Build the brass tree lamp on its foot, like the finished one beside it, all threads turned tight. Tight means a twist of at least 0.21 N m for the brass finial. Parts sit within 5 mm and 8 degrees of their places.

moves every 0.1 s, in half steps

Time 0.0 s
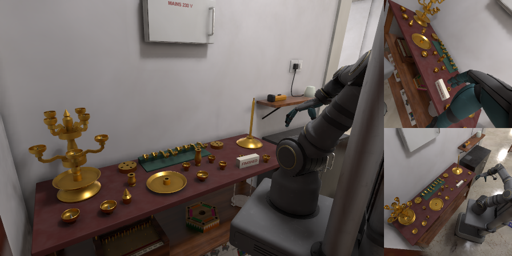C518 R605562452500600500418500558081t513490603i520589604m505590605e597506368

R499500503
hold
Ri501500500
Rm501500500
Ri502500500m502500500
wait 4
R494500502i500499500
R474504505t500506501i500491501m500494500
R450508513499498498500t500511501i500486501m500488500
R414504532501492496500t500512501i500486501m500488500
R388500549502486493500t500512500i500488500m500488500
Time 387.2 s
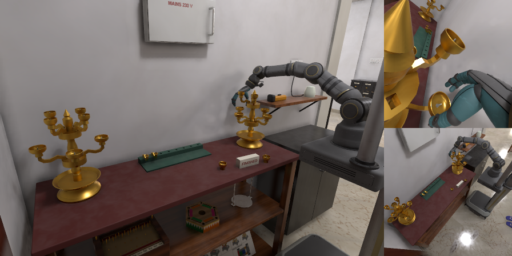C518 R576571587502600497400502498062t513502605i520577605m505576605e653520533

hold
hold
hold
R511478494498512501500t500505500i500495500m500494500
R521454488496524501500t500511500i500489500m500489500
R538422481494546502500t500512500i500488500m500488500
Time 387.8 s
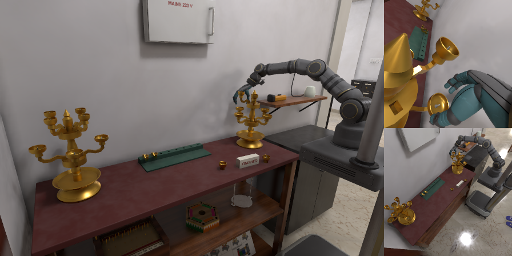C518 R578566586501600496400501506049t513508605i520570605m505569605e655516531

R550402472492562501500t500511500i500488500m500488500
R555392468491574503500t500510500i500489500m500489500
R555392468489578504500t500509500i500495500m500495500
R549394470489580506500t500503500i500495500m500496500
R540394469490580508500t500504500
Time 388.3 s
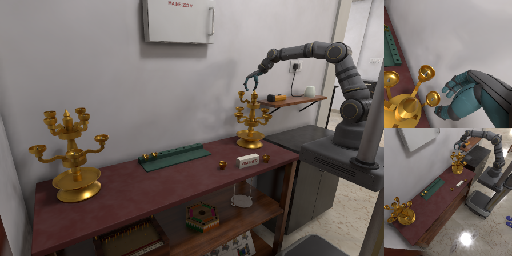C518 R588544579494599490418501557026t513520605i520558605m505558605e664497513

R518400466491582510500t500503499i499496499m500497499
R492416465491582510500t501513496i499493498m500493497
R459462472493578509500t500501500i499500500m501500500
R439506483495572510500i500502501m500501501
R447528493497554510500
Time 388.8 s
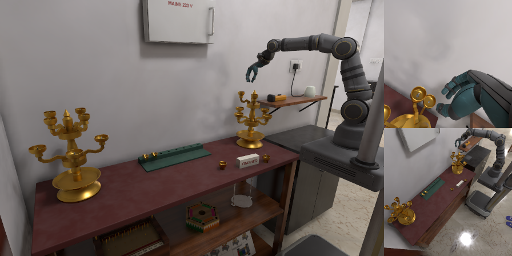C518 R583534573482598491460501592020t513524604i520556605m505556605e663492501

R470526498498536507500
R492516501m500501500
hold
R503502501500502500500
hold
hold
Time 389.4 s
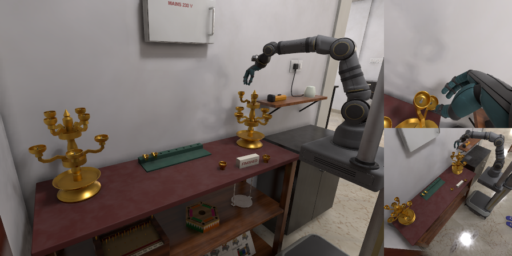C518 R581537573479598493471501596022t513522605i520557606m505557605e661492501

hold
B500502500
B500507500
B500515500
B500524500
B500533500
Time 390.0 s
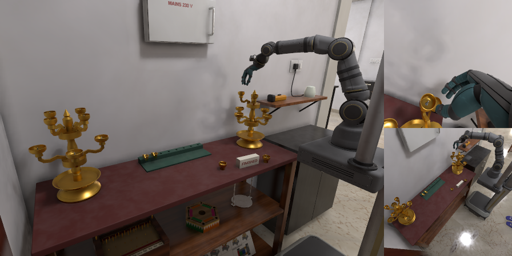C518 R576537570479597493471501596022t513522605i520557606m505557605e656492498

B500540500
B500547500
B500553500
B500558499
B500562499
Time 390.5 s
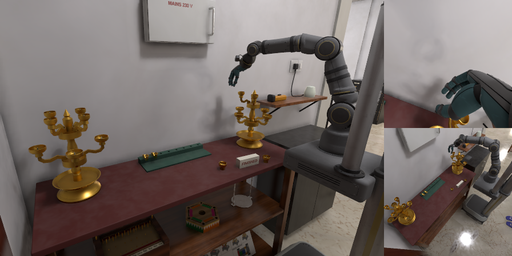C518 R554537556479597493471501596022t513522605i520557606m505557605e634492484

B499566500
B499570500
B500572500
B500572500
B500571500
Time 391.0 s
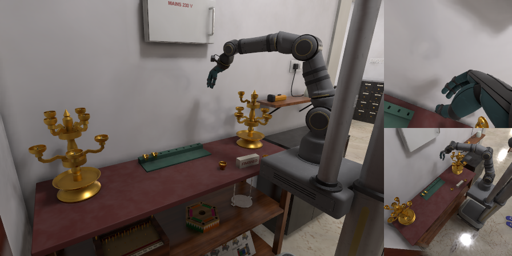C518 R526537538479598493471501596022t513522605i520557606m505557605e602492464

B500571499
B500569499
B500566500
B500561500
B499557500
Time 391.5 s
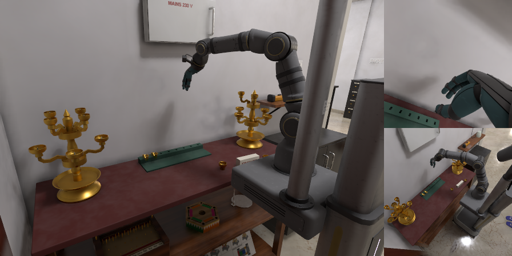C518 R492537517479598493471501596022t513522605i520557606m505557605e572492445

B499551500
B500545500
B500537499
B500530499
B500522500
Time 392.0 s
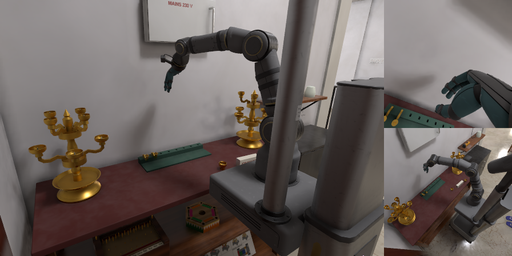C518 R473537505479598493472501596022t513522605i520557606m505557605e553492433

B500514500
hold
hold
hold
R495518504501508502500 B500501500
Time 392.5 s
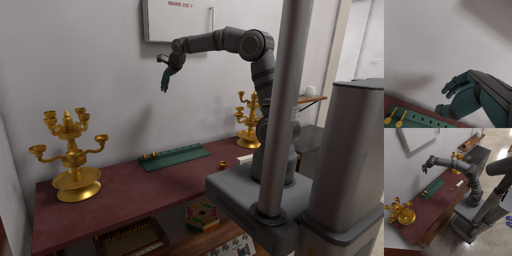C518 R471537504479597493472501596022t513522605i520557606m505557605e550492431

R487542506499520503500
R479578512499538504500
R474606516498552507500
R470624512501564510500
R468628505502572512500
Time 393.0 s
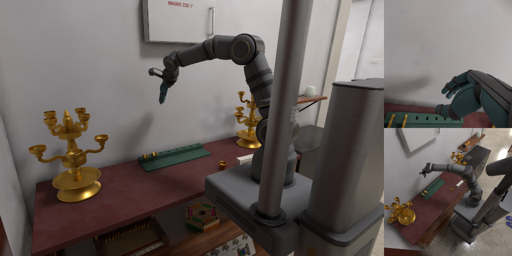C518 R466553506474597499499501600022t513522605i520557606m505557605e542496433

R469628496504576511500
R470626493504576511500
R471626491506576511500
R473628490508576510500
R475630490510576509500
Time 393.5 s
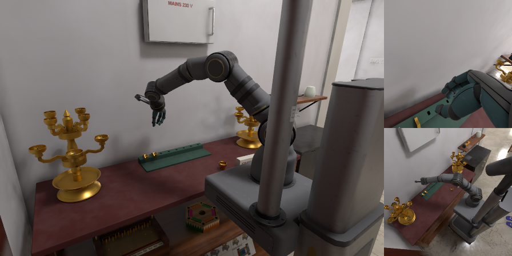C518 R459580505471594517551501586022t513522605i520557606m505557605e523509433

R476632491509572507500
R480626492509562507500
R485618493506550506500
R492592496504534505500
R497564499
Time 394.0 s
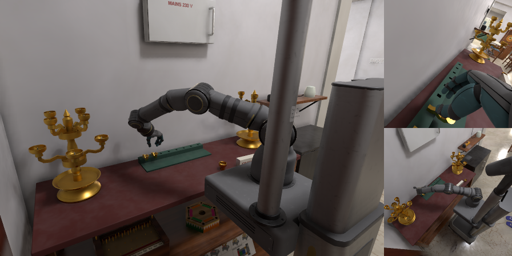C518 R455606504478592533583500556022t513522605i520557606m505557605e508535435

R501532502501508502500
R503514501500502500500
hold
hold
hold
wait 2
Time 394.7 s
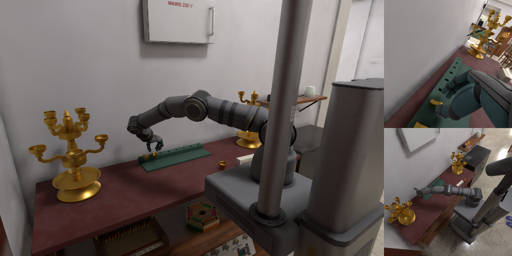C518 R455611504479592534584500554022t513522605i520557606m505557605e508540436

hold
R503498503
hold
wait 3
R500514500
R499528498t500501500i500499500
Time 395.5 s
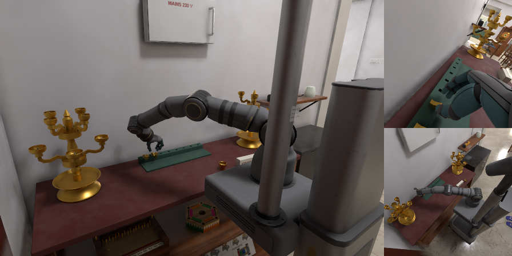C518 R455611504479592534584500554022t513522605i520557606m505557605e508540436

R499536498t500505499i500497499m500498499
R500532500t500501500i500498500m500498500
hold
R503508501
R503502501
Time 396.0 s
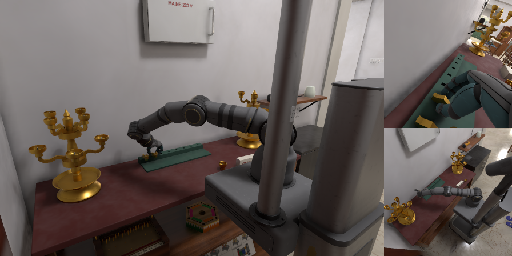C518 R455617504479592534584500554019t513524604i520555606m505555605e507544436

Rt500502500i500496500m500497500
Rt500505500i500494500m500495500
Ri500494500m500495500
Rt500505500i500494500m500495500
Rt500505500i500494500m500495500
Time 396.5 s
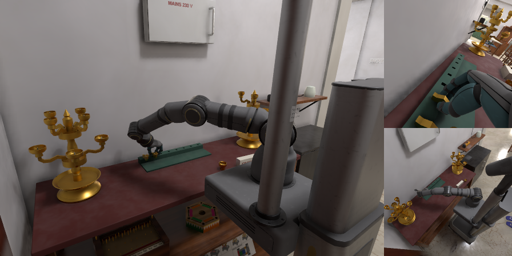C518 R455617504479592534584500554009t513528605i520549606m505550605e507544436

Rt500505500i500493500m500495500
Rt500501500i500498499m500495500
Rt500504499i499496498m500499499
Rt501508497i499495498m500498498
Rt501511496m500497497
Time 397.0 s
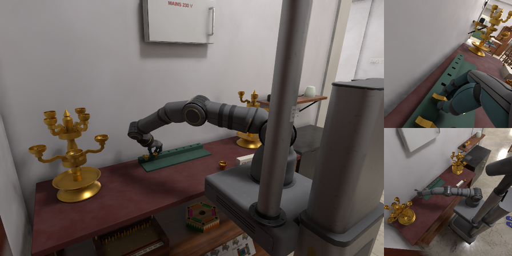C518 R455617504479592534584500554005t513529605i520546606m505547605e507544436

R502496499i499494498m500496498
R503484501t501509497
R501470502
R501460502i498494498
R500460500
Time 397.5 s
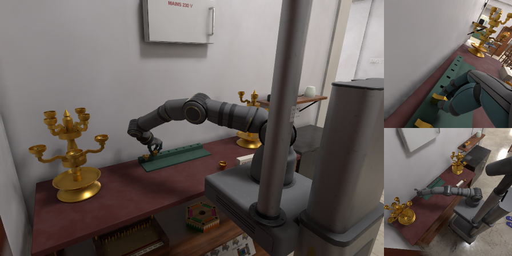C518 R455613504479592534584500554004t513530604i521546606m506547605e507542436

R502472499
hold
R503494501
hold
hold
R511476502
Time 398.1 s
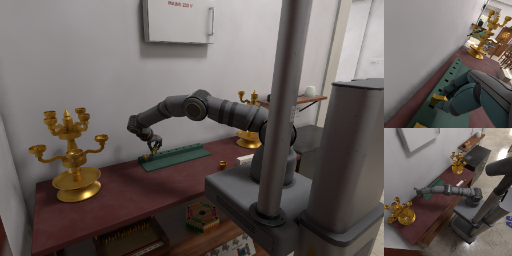C518 R455610504479592534584500554004t513530604i520546606m506547605e508539436

R525454506498498501500
R555428513498494501500
R588418520498492501500
R615418526498492501500e568368489
R630426527497492499500e580380491
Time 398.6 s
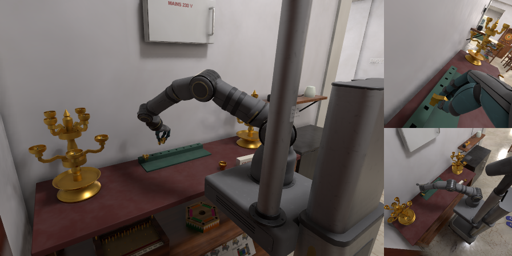C518 R467597507477592533582501557004t513530604i520546606m506547605e515519433

R636436527497492499500
R639442528497494497500
R641446529497494497500
R643450529
R644454530497496497500
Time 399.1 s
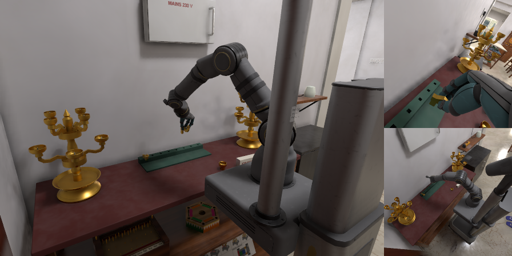C518 R496584512476592530579501561004t513530604i520546606m506547605e533500431

R644456530497496499500
R642458531497494499500
R644460530497492499500t503509497m499495498
R644460530497490497500
R644462530497488497500
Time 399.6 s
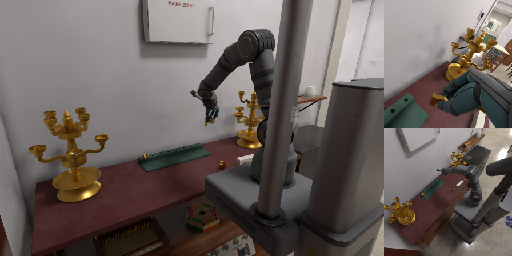C518 R526575519475593527576501565004t513530604i520546606m505547605e550491428

R644462530497486497500
R644464530499482498500
R645464532499478498500
R643464533499476498500
R642466536499474496500
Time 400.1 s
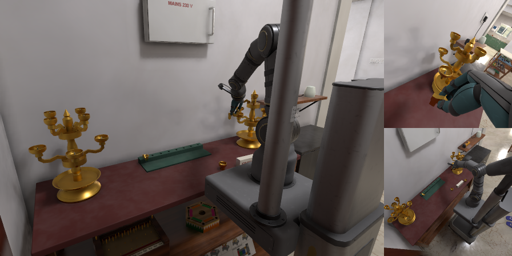C518 R557568525473594522566502575004t513530604i520546606m505546605e563488424

R640466536499472496500
R639466541499470496500
R639466547499468498500e532512550
R634466557499468498500e540520567
R630466569501470497500
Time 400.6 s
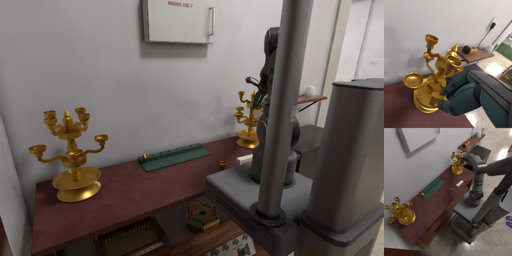C518 R586561533471595514550502587004t513530604i520546606m505546605e569490432

R611466588501472497500
R586466608501474497500
R549472623501478497500t501509498m500497499
R516478626501484497500
R494490604501490497500
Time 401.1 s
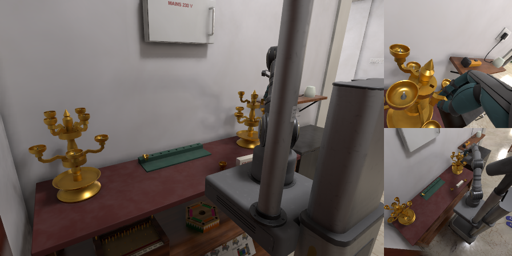C518 R603555555470595509533502594004t513530605i520546606m506547606e578504454

R485500573
R486504539
hold
hold
hold
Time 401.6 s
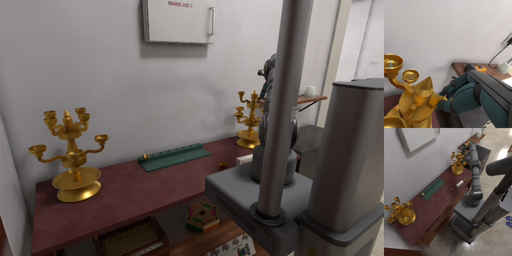C518 R601555565471595509531501595004t513530605i520546606m506547606e580512462

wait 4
R497500499
hold
hold
R498498501
hold
Rt501510497m499496498
R499498498500498500500
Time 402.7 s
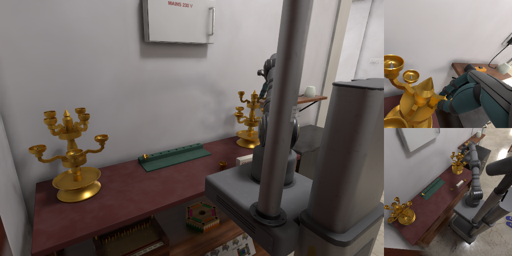C518 R600555565471595509531501595004t513530605i520546606m505547606e579512462

R499498496499496496500
R497498497501494496500
R497500497501496496500
R497504499
R500508500
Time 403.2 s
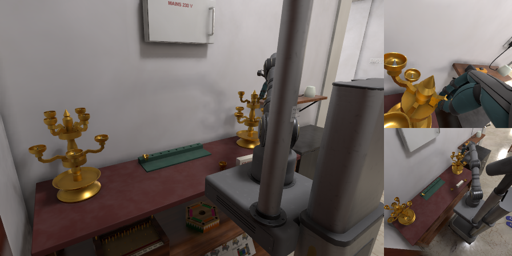C518 R600555564473596508529500596004t513530605i520546606m505547606e579511461

R500510500
R500512500
hold
hold
hold
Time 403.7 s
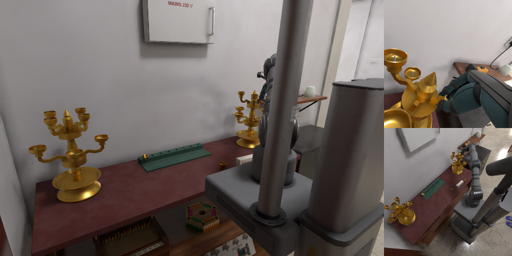C518 R600557564473596508529500596004t513530605i520546606m505547606e579511461

hold
R500502500
R500506500501500502500
R500512500
R500514500
R500514500501500502500
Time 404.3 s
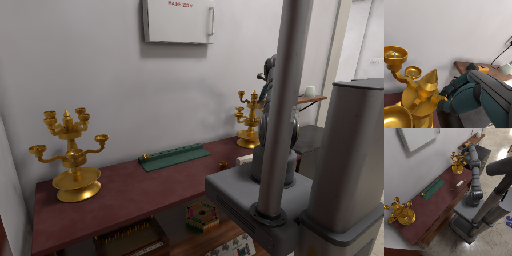C518 R600559564472596508529500596004t513530605i520546606m505547606e579511462

R499512498
hold
hold
R500500500
hold
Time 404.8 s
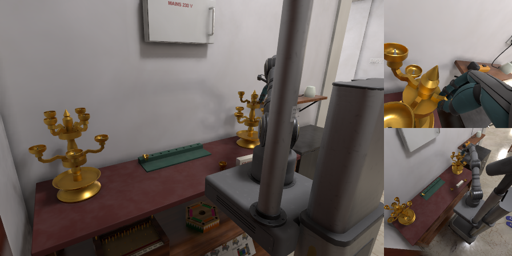C518 R600561564471595509529500596004t513530605i520546606m505547606e580511461

hold
Rt501505499i500497499m500498499
Rt500501500i500500501m500499500
Rt500499500i500501500m500501500
Rt500498500i499502500m500502500
Rt500498500i500503500m500503500
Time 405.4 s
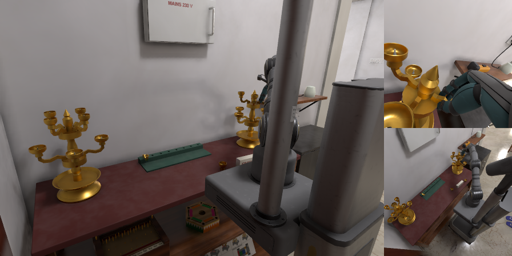C518 R600561564471595509529500596007t512528605i520547606m505548606e580511461

R498500501t500497500i500503500m500503500
Rt500496499i500506499m500504499
Rt500498499
Ri500503499
hold
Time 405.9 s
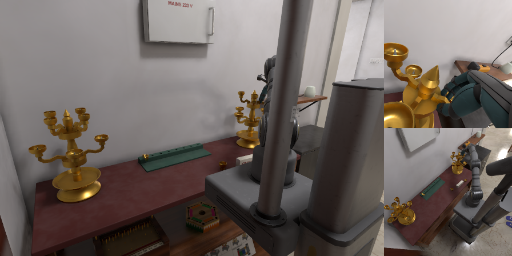C518 R600561564471595509529500596015t512525604i520553605m505553605e580511461

R500492500t500497500i500504500m500504500
R500478500
R500468500i500503500
R500464500
R500472500
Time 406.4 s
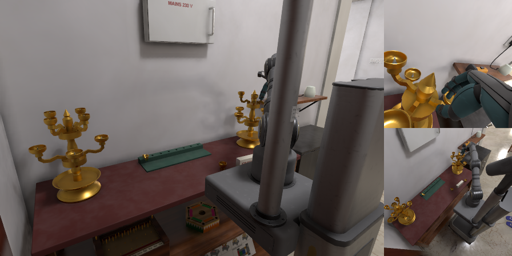C518 R600556564471595509529500596021t512522604i520557605m505556605e580511461

R500482500
hold
hold
hold
R497476499
R492450494498504501500
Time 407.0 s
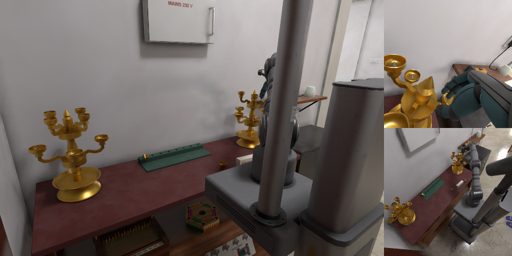C518 R600554564471595509529500596022t512522604i520557605m505557605e580511461

R472420480499510498500
R448410465499516496500
R416428449498522494500
R392464440495524493500
R378506443495526493500
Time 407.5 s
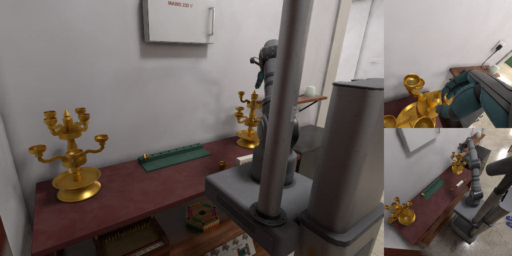C518 R588539557475596511540500592022t512522604i520557605m505557605e570500452

R372536449495524493500
R374560461495522493500
R379576468495520493500
R390592477495518493500
R400602482496516495500
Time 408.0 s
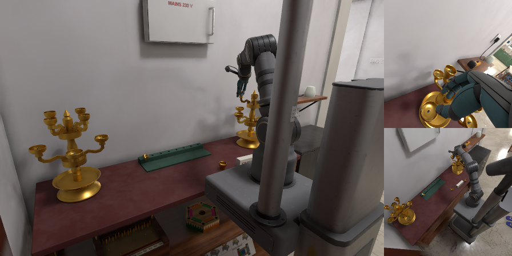C518 R562551548481598511554501584022t512522604i520557605m505557605e556495442

R412606484496514495500
R421598485497512497500
R436572486
R451544487
R471520491
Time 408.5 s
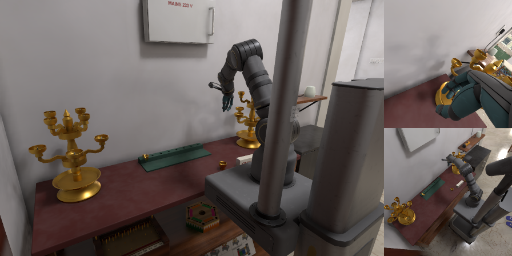C518 R546570545485598511560501580022t512522604i520557605m505557605e546499443

hold
hold
hold
hold
B500503500
B500513500
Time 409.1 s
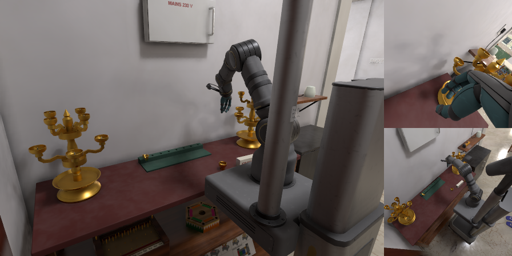C518 R545571544484598511560501580022t512522604i520557605m505557605e544499443

B500527500
B501541500
B501552500
B501559500
B500561500
